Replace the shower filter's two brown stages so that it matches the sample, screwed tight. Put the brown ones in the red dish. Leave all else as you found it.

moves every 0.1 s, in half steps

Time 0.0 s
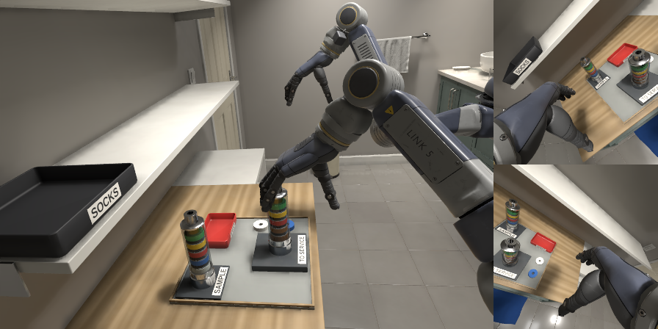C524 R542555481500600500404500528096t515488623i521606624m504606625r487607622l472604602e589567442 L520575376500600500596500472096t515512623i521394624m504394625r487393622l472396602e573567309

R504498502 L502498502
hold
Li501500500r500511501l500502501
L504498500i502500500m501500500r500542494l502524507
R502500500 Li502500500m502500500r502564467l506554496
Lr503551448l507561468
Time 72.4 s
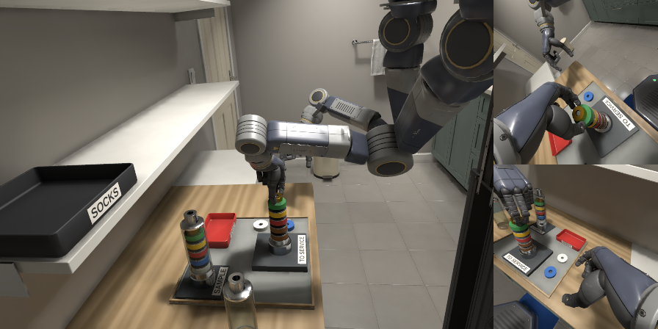C524 R532611494503591458400500493044t515507625i516587626m506544574r490540566l479539560e606587466 L511605437500600500468500405029t515475624i524431626m507431625r490460566l479461559e573570411

Lt500499500i500501500m499501500r500499500
Lt500495499i500504499m500503499
Lt502479494i499512498m500512497r500500498l500500498
L502500498500498500500t504465487i498519495m499518493r500500497
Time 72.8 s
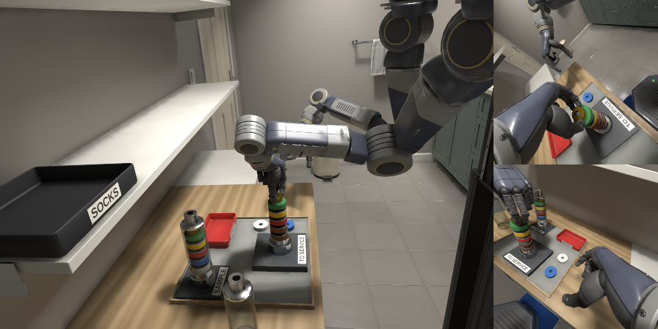C524 R532611494503591458400500493044t515507625i516587626m506544574r490540566l479539560e606587466 L511605437500600500468500405025t515473624i524434625m506434625r490460565l479461558e572570412

L502500498500466500500t505462483i497519493m499519492l501500497
L502500498500422500500t505462483i497520493r500500497e570514498
L502498498500398500500r500500497l501499497
L502498498500390500500t504463484i497519494e604506496
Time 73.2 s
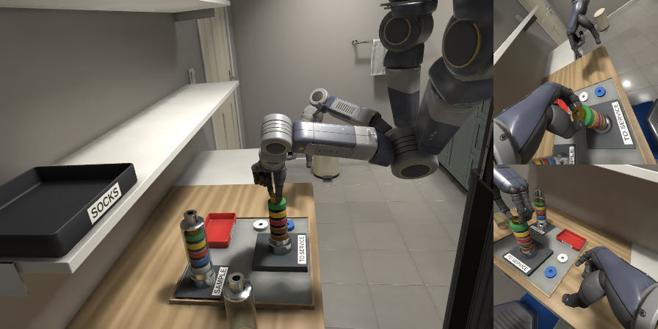C524 R532611494503591458400500493044t515507625i516587626m506544574r490540566l479539560e606587466 L511605436500600500527500404023t515472624i525434625m506434625r490460561l479460555e585573411

L502500498500390500500t504466486i497517494m500516493r500500497l500500498
L502500498500392500500t503470488i497516495m500515494l500500498e600472512
L500500498500394500500t503473490i497514496m499513495r500499497l500500498
L502500498498398500500t503475491i497513496m499512495l500499498
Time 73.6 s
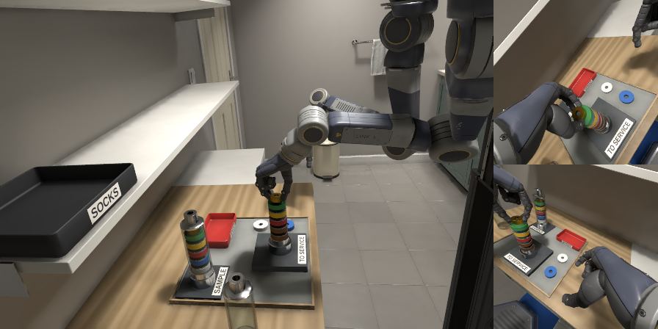C524 R532611494503591458400500493044t515507625i516587626m506544574r490540566l479539560e606587466 L511605436500600501589500455024t515472624i524434625m506434625r490459558l479460553e607567414

L502500498498404500500t503477492i498512496m499511496
L502502498498410500500t502478493m500510496r499499498l500499499
L502500498498414500500t501479493l500499499
L502500498500416498500t501478493
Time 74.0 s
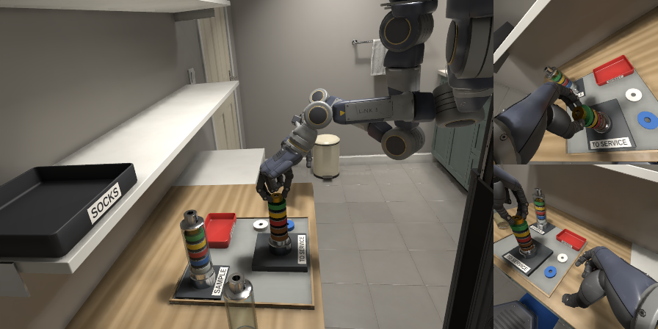C524 R532611494503591458400500493044t515507625i516587626m506544574r490540566l479539560e606587466 L512605437500600500598500521024t515473624i524434625m506434625r490458556l478459551e614552424

L500500498500414498500t502475492i497513496m500512496r500499499
L500500496500408500500t503473490i497514496m500513495
L502500496500398500500t503471490
L502500496500392500500i498515496r500499500
